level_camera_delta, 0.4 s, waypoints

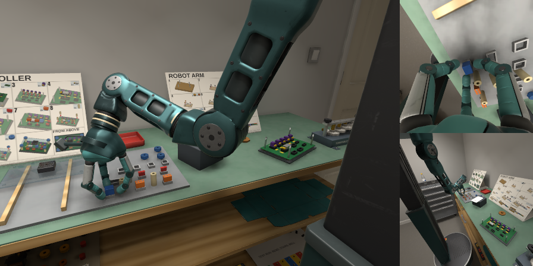R -215 331 459, 0 100 0, 43 0 90, 32, tips 0 -24 153, 21 12 153, -21 12 153. Base. Camera 365, 1 36 93, 100 -3 0

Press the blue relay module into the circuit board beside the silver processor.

R500500500500500500490t500505500i495497500m504497500 B500500500
